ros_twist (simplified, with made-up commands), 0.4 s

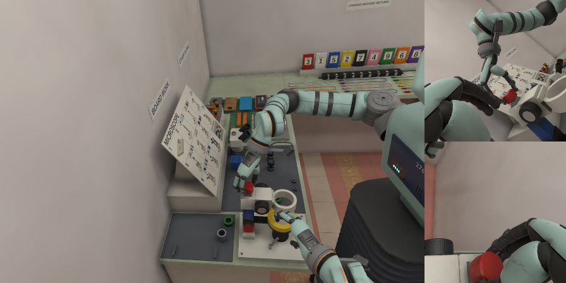R 560 -34 1070, 2 -2 -100, 82 58 1, 30, tips 12 17 105, 18 59 106, 3 60 105. L 486 127 1072, 27 -58 -77, -31 70 -64, 54, tips 12 -6 105, 17 -73 105, 3 -73 105. Base. Camera 623 505 1681, 3 -79 -62, -99 5 -12

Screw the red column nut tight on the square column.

right_twist: {linear: {x: 0.002, y: 0.001, z: -0.001}, angular: {x: 0.03, y: -0.02, z: -1.89}}
right_gripper: {position: 0.013}
right_thumb: {thumb_x: 0.003, thumb_y: 0.002, thumb_z: -0.001}
right_index: {index_x: 0.000, index_y: 0.000, index_z: 0.000}
right_middle: {middle_x: 0.000, middle_y: 0.000, middle_z: 0.000}
left_twist: {linear: {x: 0.000, y: 0.001, z: 0.000}, angular: {x: 0.00, y: 0.00, z: 0.00}}
left_gripper: {position: 0.054}
left_thumb: {thumb_x: 0.000, thumb_y: 0.000, thumb_z: 0.000}
left_index: {index_x: 0.000, index_y: 0.000, index_z: 0.000}
left_middle: {middle_x: 0.000, middle_y: 0.000, middle_z: 0.000}
cmd_vel: {linear: {x: 0.000, y: 0.000}, angular: {z: 0.000}}
